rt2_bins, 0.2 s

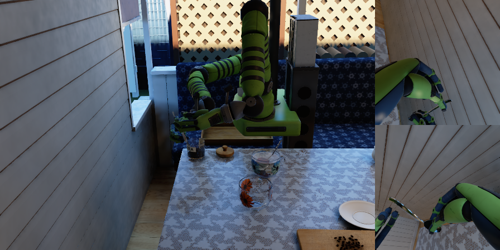R 372 642 171, -13 98 -15, 96 9 -26, 4, tips 15 26 147, 23 46 144, 6 45 144. L 365 687 272, 82 -55 -13, -49 -81 32, 22, tips 15 -22 147, 23 -59 144, 6 -60 144. Camera 201 1884 724, 11 -92 -37, -99 -10 -5

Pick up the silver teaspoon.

0 128 128 128 128 128 128 255 128 128 128 128 128 128 128 128 128 130 127 128 130 127 126 210 128 128 128 128 129 128 128 130 128
